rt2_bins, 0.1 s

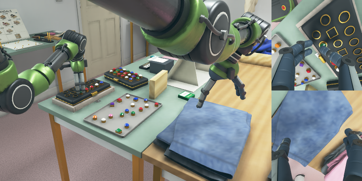R 721 -23 161, 19 6 -98, 91 -39 15, 126, tips 0 -75 146, 12 74 147, -12 74 147. L 436 502 78, -2 -8 -100, 34 93 -8, 17, tips 0 16 143, 12 -18 147, -12 -18 147. Camera 108 -409 503, 52 74 -42, 82 -57 -1

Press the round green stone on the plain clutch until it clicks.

0 128 128 128 128 128 128 0 128 128 128 128 128 128 128 128 128 128 128 128 128 128 128 208 128 128 128 128 128 128 128 128 128
